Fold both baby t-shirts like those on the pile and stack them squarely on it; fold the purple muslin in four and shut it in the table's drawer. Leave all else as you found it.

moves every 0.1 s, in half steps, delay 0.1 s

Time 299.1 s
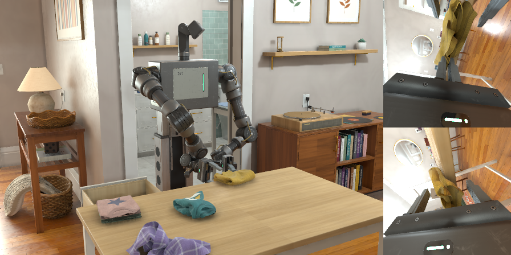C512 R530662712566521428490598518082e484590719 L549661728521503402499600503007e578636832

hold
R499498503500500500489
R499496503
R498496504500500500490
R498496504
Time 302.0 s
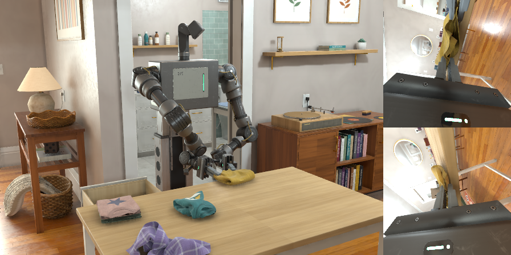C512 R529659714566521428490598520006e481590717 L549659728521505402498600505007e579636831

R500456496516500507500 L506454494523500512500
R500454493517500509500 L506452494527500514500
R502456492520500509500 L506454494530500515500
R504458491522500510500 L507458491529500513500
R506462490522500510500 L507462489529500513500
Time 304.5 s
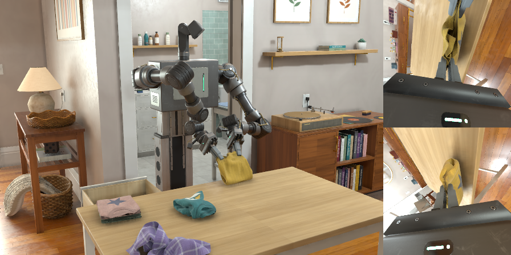C512 R532638708557562446471577557006e485538708 L554638721511562422471577557007e598623818

Le541460478
Le533462478
L495502503e528464476
Le522464475
Le520464472
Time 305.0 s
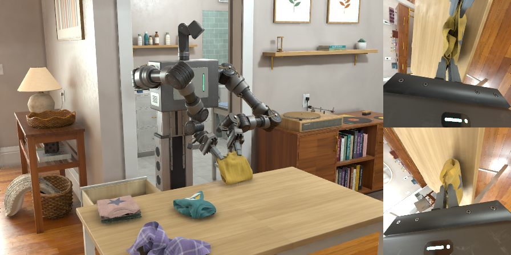C512 R532638708557562446471577557006e485538708 L554637721511562422471577557007e609611811

Le517460466
Le515458463
Le509456457
L499506503e507450454
Le504444449
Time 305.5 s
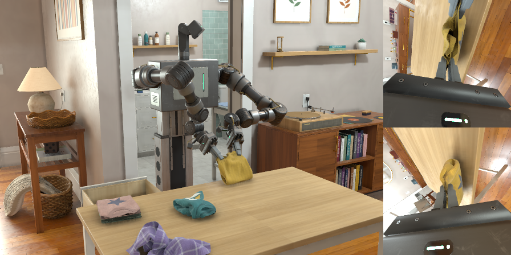C512 R532638708557562446471577557006e485538708 L553637721511561422471577557007e614598801

Le499436444
L500504500e494430439
L500504500503500501500e486424434
Le480416431
Le477420437
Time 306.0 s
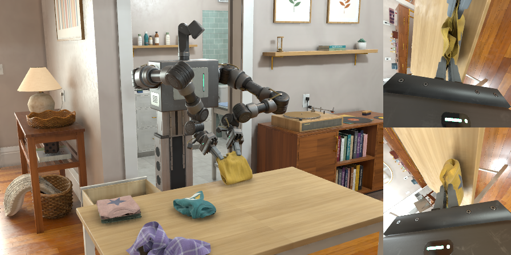C512 R532638708557562446471577557006e485538708 L553637722510561422471577557007e614580786

hold
L504502500
hold
hold
hold
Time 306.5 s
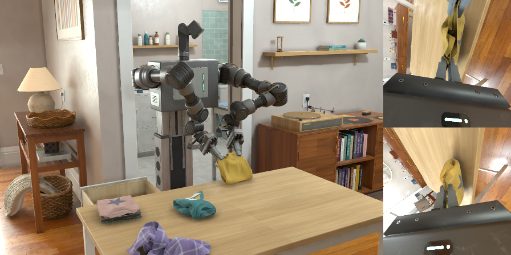C512 R532638708557562446471577557006e485538708 L554638722511562422471577557007e611570778

hold
hold
hold
hold
hold
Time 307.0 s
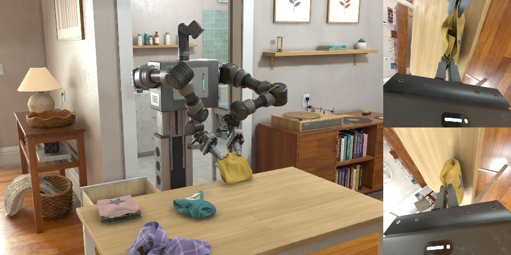C512 R532638708557562446471577557006e485538708 L554638721511562422471577557007e611570778

hold
R501498497503500501500e490494494 L501498497503500501500
R501494495507500503500e476488487 L503494493507500503500
R504486488513500506500e455478476 L506488487513500506500
R509478483517500509500e444472473 L509480480517500509500
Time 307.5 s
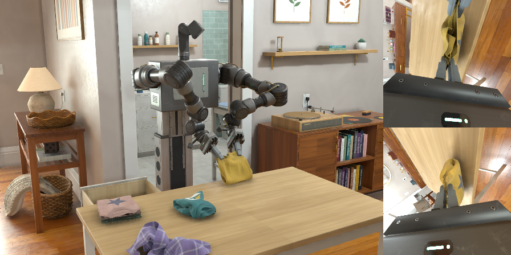C512 R532637707556564447470575559006e483537706 L554637721509564424470575559007e611570778

R511472479522500510500e433470470 L512474477522500510500
R513468478526498512500e430470472 L513470476526500512500
R512466477527498514500e432472475 L513466476527500514500
R510464478527498514500e442480481 L512466477527500514500
R508464479529500513500e449484484 L510466478526500512500
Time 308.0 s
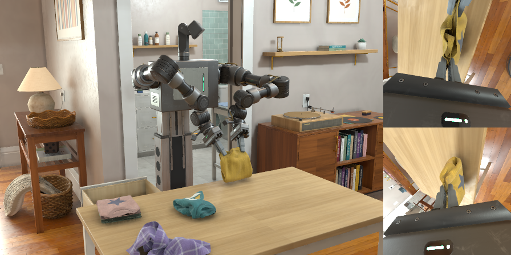C512 R535630702549578461463559572006e468530700 L557630715502578438463559572007e613560777

R507464480528500511500e463480492 L509466476528500511500
R506464478526500512500e476474498 L508464474529500513500
R507466480527500514500 L508464474527500514500
R507464480527500514500 L507464477527500514500
R505464481527500514500 L507464480527500514500
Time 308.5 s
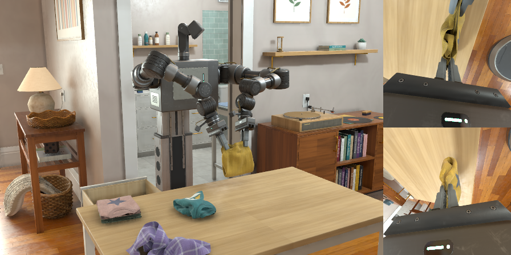C512 R537622697539590481458536583006e459525698 L559622709493590457458536583007e612549775

R502460485527500514500 L505460481527500514500
R499458487526500512500 L501458486526500512500
R491456489523500512500 L490454487525500511500
R481452488523500512500 L481452488522500510500e459450473
R472452489521500511500 L471452487520500509500e455440476
